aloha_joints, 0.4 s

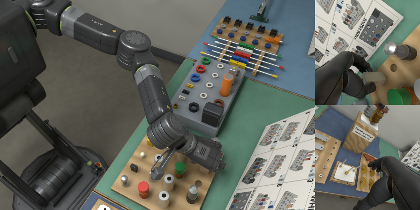R joints 115 75 -90 117 -104 84 -127, 444 -353 247, 0 0 -100, 98 -19 0, 96, tips 15 -12 123, 21 106 124, 4 106 125, -13 107 122, -28 104 102. L joints 80 13 -81 56 34 -81 44, 670 160 51, -4 42 -91, -100 -9 0, 23, tips 15 -28 124, 24 -66 125, 6 -65 125, -10 -40 63, -21 -39 56. Torso joints 305. Base. Camera 773 -259 807, -35 54 -77, 84 54 -1
[1.394, 0.220, -1.409, 0.986, 0.587, -1.411, 0.767, 0.23, 0.015, -0.028, 0.124, 0.024, -0.066, 0.125, 0.006, -0.065, 0.125, -0.010, -0.040, 0.063, -0.021, -0.039, 0.056, 2.008, 1.304, -1.578, 2.036, -1.817, 1.471, -2.225, 1.00, 0.015, -0.012, 0.123, 0.021, 0.106, 0.124, 0.004, 0.106, 0.125, -0.013, 0.107, 0.122, -0.028, 0.104, 0.102, 0.305, 0.000, 0.000, 0.000]

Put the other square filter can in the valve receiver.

[1.417, 0.226, -1.394, 1.004, 0.598, -1.441, 0.752, 0.08, 0.017, -0.051, 0.116, 0.022, -0.055, 0.122, 0.005, -0.052, 0.120, -0.010, -0.040, 0.059, -0.021, -0.039, 0.054, 2.008, 1.304, -1.578, 2.036, -1.817, 1.471, -2.225, 1.00, 0.015, -0.012, 0.123, 0.021, 0.106, 0.124, 0.004, 0.106, 0.125, -0.013, 0.107, 0.122, -0.028, 0.104, 0.102, 0.305, 0.000, 0.000, 0.000]
